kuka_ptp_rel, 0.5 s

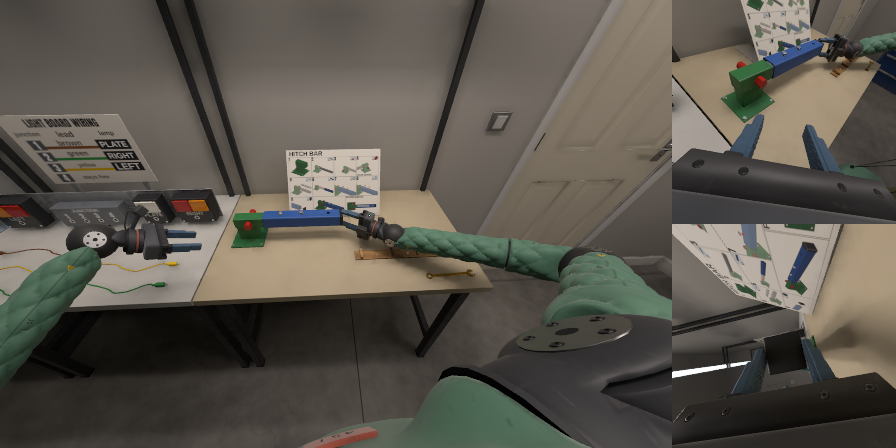R joints 25 66 -51 108 -124 -15 94, 768 -333 95, 79 62 1, 0 1 -100, 49. L joints 33 47 -32 110 -86 61 -40, 751 181 181, 23 -82 -53, -96 -27 0, 55. Torso joints 709. Camera 139 -33 676, 69 -29 -66, -39 -92 0

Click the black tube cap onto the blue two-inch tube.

R: PTP_REL {A1 -1.05, A2 -0.67, A3 1.30, A4 0.11, A5 1.11, A6 0.83, A7 -1.53}
R: GRIP(75.4)
